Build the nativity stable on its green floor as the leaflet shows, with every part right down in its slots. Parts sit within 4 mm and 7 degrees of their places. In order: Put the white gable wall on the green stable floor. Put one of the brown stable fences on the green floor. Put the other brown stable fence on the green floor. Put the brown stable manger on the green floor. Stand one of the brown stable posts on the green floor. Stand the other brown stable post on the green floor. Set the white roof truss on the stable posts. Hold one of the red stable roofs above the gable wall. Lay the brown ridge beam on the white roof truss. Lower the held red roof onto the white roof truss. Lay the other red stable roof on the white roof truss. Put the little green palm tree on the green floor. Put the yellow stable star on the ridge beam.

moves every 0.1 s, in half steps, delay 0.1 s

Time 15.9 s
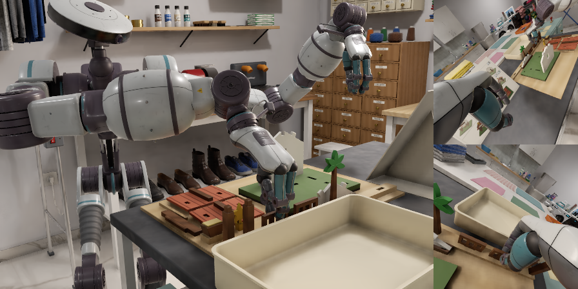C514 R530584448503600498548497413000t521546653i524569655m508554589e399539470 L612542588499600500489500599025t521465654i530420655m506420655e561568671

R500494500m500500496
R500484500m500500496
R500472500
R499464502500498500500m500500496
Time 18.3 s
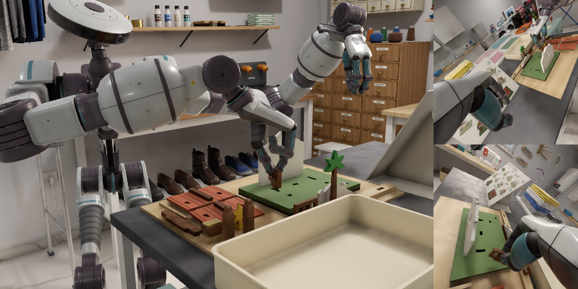C514 R536573490505600501599495512000t521547653i524569655m509555579e398546470 L612542588499600500489500599025t521465654i530420655m506420655e561568670

R506512548502462501500e520492507
R507514543502462501500e520482507
R505516534502468501500e516484506
R504518522503476500500e514490505
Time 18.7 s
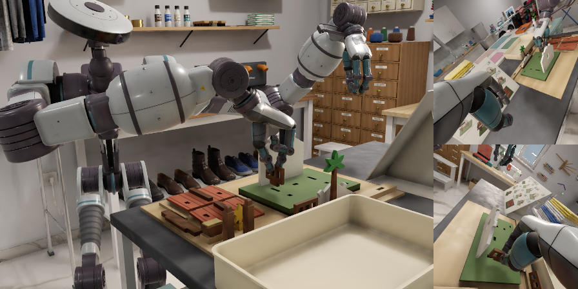C514 R537576499504600502593495537000t521547653i524569655m509555579e402544472 L612542588499600500489500599025t521465654i530420655m506420655e561568671

R502514510503486500500e502494501
Re504498501
hold
hold
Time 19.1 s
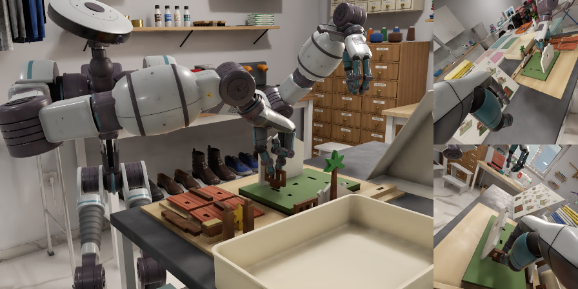C514 R538578502504600503589495545000t521547653i524569655m509555579e403543472 L612542588499600500489500599025t521465654i530420655m506420655e561568670

hold
hold
R499504502501498498500
R499506502500496497500e494492498
R499510502500496497500e494486498
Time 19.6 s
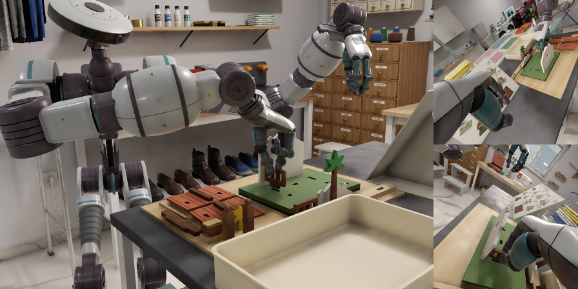C514 R538579502505600504588494546000t521547653i524569655m509555579e402544472 L612542588499600500489500599025t521465654i530420655m506420655e561568671

R500508500e498480499
R500512500e496484499
R500508500e498480499
R500510500e496482499
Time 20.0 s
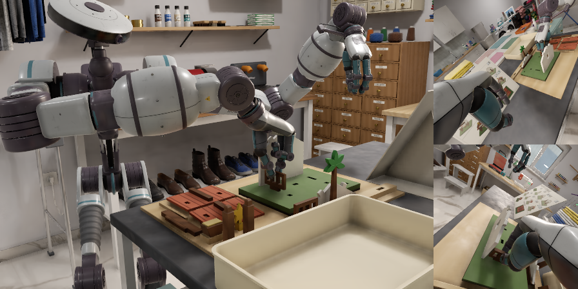C514 R538581502505600503588494547000t521547653i524569655m509555579e401539471 L612542588499600500489500599025t521465654i530420655m506420655e561568671

R500510500e500484500
R498510499e500490500
R500508500
R500506500
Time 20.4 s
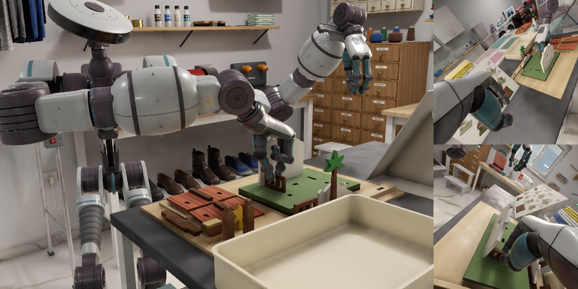C514 R538582502506600503588493547000t521547653i524569655m509555579e401537471 L612542588499600500489500599025t521465654i530420655m506420655e561568671

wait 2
Rt501507498i501494498
R500502500t499500500i500499500
Rt500499500i500501500
R500500500t500499500
Rt500499500i500501500
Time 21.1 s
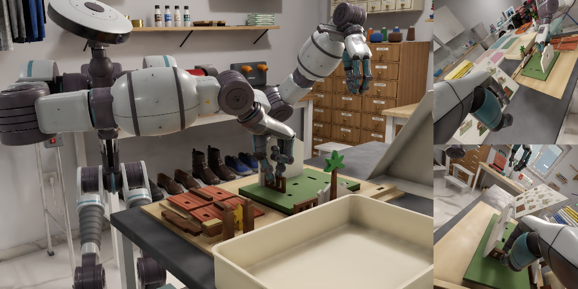C514 R538582502506600503588493547000t521545653i524571655m509555579e401538471 L612542588499600500489500599025t521465654i530420655m506420655e561568671

R500498500
R498488499t500495500i499505500m500500501
R498474499t501493500i499507500m500498504
R500466497500504500500t500495500i499505500m500499509
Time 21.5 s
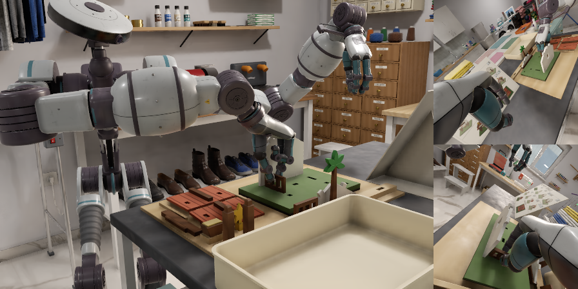C514 R537581502506600503588494547001t521543653i524573655m509555580e401537471 L613542588499600500489500599025t521465654i530420655m506420655e561568671

R500466494502510501500m500499507
R500472484500520500500m500500504e486462498
R503478473500532500500m500500503
R506484463500538500500
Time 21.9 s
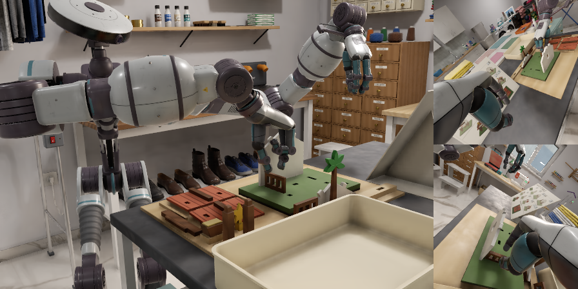C514 R538575500506600503592494538006t521539653i523578655m509553587e399530471 L613542588499600500489500599025t521465654i530420655m506420655e561568671

R507488458500540500500m500500503
R506490457500542500500t501500500m500500503
R507492458499542502500e489446506
R507494458499542502500m500501502e496444510
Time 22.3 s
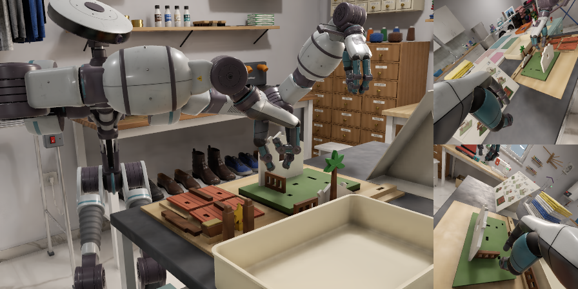C514 R539573491505600502599494510006t521539653i523577655m509553591e397521472 L613542588499600500489500599025t521465654i530420655m506420655e561568671

R507494458497542500500m500501502
R507496458498542499500
R509496457498540499500
R509500457500540500500
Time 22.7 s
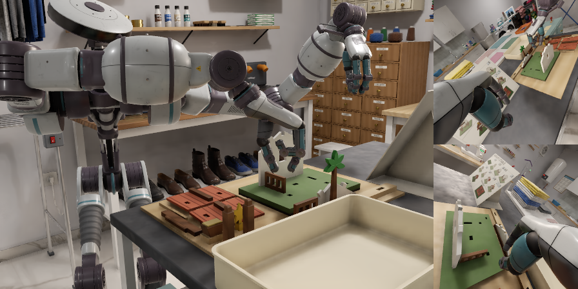C514 R541571483505600501598495481006t522539653i523577655m509554593e397513474 L612542588499600500489500599025t521465654i530420655m506420655e561568671

R509500457499542502500e516482512
R507502458499542502500e520510504
R510500458497542500500e521530500
R510502458497542500500e526522504
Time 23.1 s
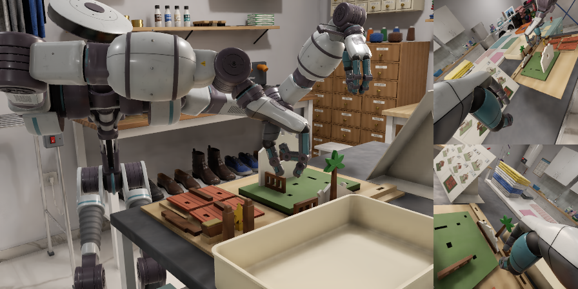C514 R542571474504600500589496454006t522539653i523577655m509554593e401514475 L613542588499600500489500599025t521465654i530420655m506420655e561568671

R510506458499542502500e532526506
R509506457499542502500e532528506
R509510460499542502500
R509512460497540500500
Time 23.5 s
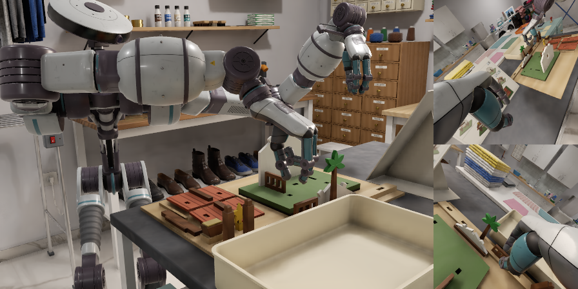C514 R544573466504600499572497430006t522539653i523577655m509554593e407519476 L612542588499600500489500599025t521465654i530420655m506420655e561568671

R508516464497538500500
R506518476499530502500
R503516487499522502500e522516509
R501512496499512502500e513516503
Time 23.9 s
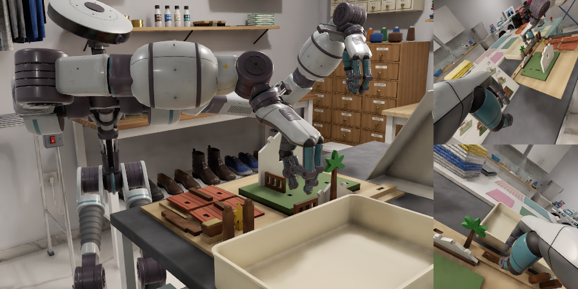C514 R545575460503600498553497415006t522539653i523577655m509554593e413520479 L612542588499600500489500599025t521465654i530420655m506420655e561568671

hold
hold
hold
hold
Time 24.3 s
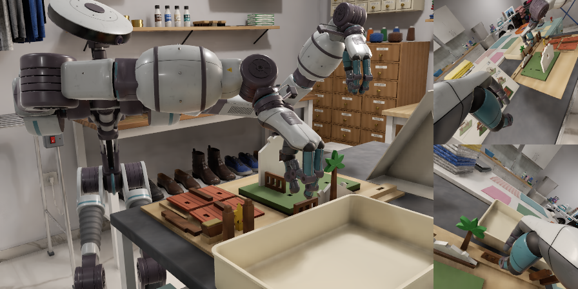C514 R545576459503600498550497414006t522539653i523577655m509554593e413521479 L612542588499600500489500599025t521465654i530420655m506420655e561568670

R500500500
R500504500
R502516501502502501500
R506532502t500501500i501498500
R506538502502502501500t500505500i501495500
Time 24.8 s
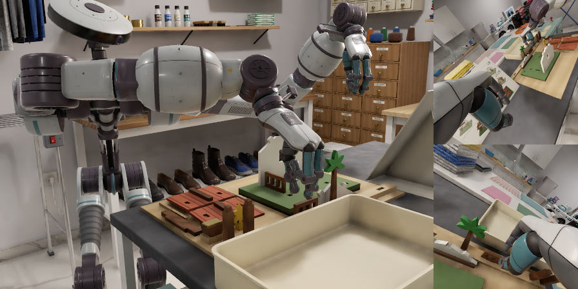C514 R545578459502600498550497413006t522539653i523577655m509554593e414523479 L612542588499600500489500599025t521465654i530420655m506420655e561568670

R503534500i501495500
R500520500i500495500
Rt499504500i500495500
Rt499504500i500495500
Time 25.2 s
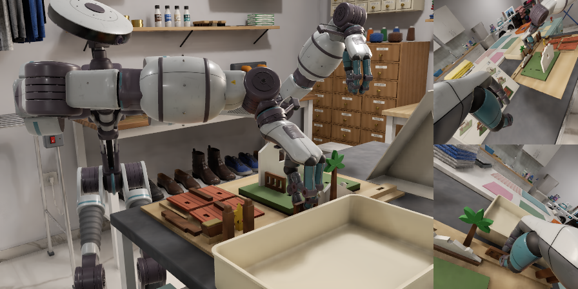C514 R546584460502600498549498413000t522543653i524572655m509554593e415526479 L613542588499600500489500599025t521465654i530420655m506420655e561568670

Rt500504500i501494500
Rt501502499i501496499
Rt501507497i501491496m500500497
Rt502513495i502487494m500499496
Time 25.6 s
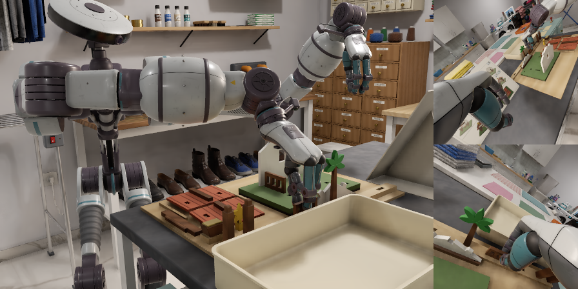C514 R546584460502600498549498413000t521544654i525569656m509554593e415526479 L612542588499600500489500599025t521465654i530420655m506420655e561568670

Rt501514495
Ri502487496m500500496
R500494500m500500496
R498482499t502512496i502486495m500500496
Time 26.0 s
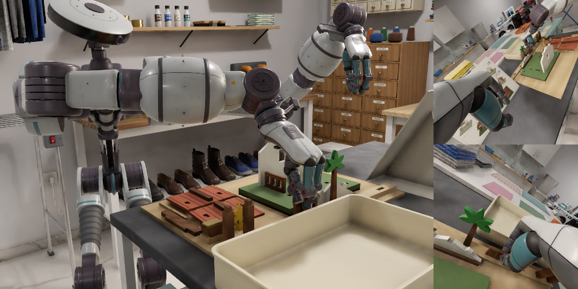C514 R546584460502600498549498413000t521546652i524569655m509554588e415525479 L612542588499600500489500599025t521465654i530420655m506420655e561568670

R498466499500498500500m500500496e496480502
R500456500500494500500e493474502
R502446504500484500500t502513496m500500496e490474499
R503440508500474500500e481478494
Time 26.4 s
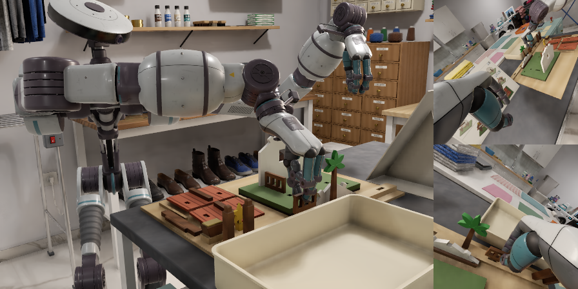C514 R546577460502600498552498414000t521546652i525568655m509554583e414521479 L612542588499600500489500599025t521465654i530420655m506420655e561568671

R507430517500464500500m500500497e480474496
R509430529500460500500
R514438542501458498500m500501498
R519450554501458498500
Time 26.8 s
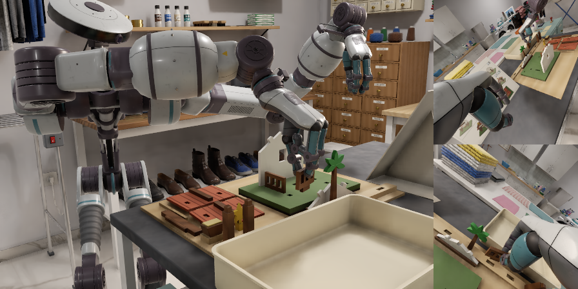C514 R547563464502600498571497430000t521546652i525568655m509554580e411517478 L612542588499600500489500599025t521465654i530420655m506420655e561568671

R522462562501458498500e502486504
R524474569501460498500e505472510
R526484573501460498500e508482509
R527494575501460498500e517504507
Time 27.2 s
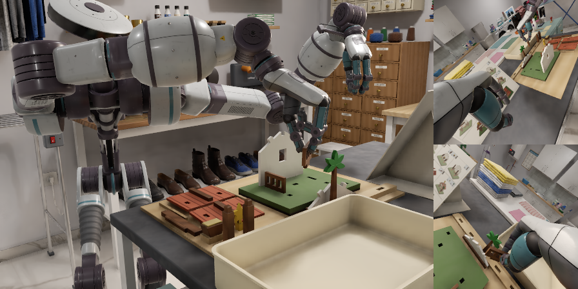C514 R552556477503600499588497453000t521546652i525568655m509555579e412513480 L613542588499600500489500599025t521465654i530420655m506420655e561568670

R526504573501458498500e516508506
R526514571501458498500e516500509
R524520572501458498500e523506510
R524528572502460501500e532532509
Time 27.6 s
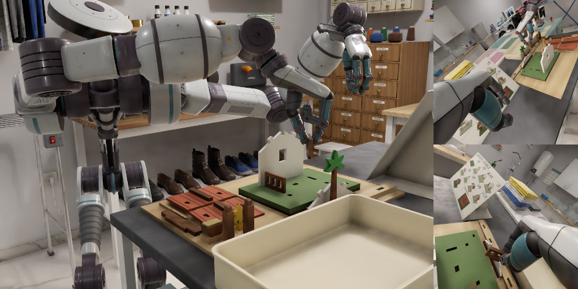C514 R557557491504600500598496480000t521546652i525568655m509555579e415514482 L612542588499600500489500599025t521465654i530420655m506420655e561568671

R526530571503460500500e532536509
R526534568503458500500e531524514
R524538564501458498500e531526514
R522542562501460498500
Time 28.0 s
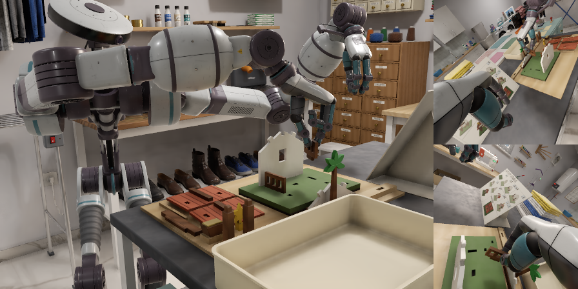C514 R562563506504600501599496509000t521546652i525568655m509555579e422520484 L613542588499600500489500599025t521465654i530420655m506420655e561568670

R521550558501460498500e533548513
R520554553500460500500e537538519
R515548540500466500500e532530518
R509540529502474501500
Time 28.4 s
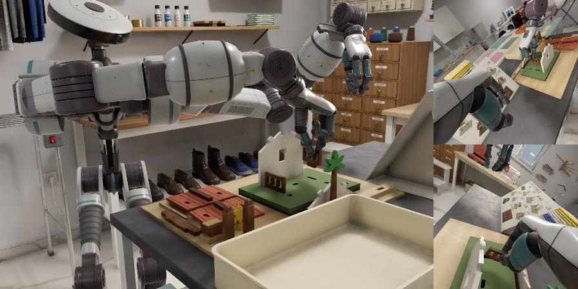C514 R566573517504600502593495536000t521546652i525568655m509555579e429528488 L612542588499600500489500599025t521465654i530420655m506420655e561568671

R504526511503484500500
hold
R500504500
Rt503513496i502487495m500501499
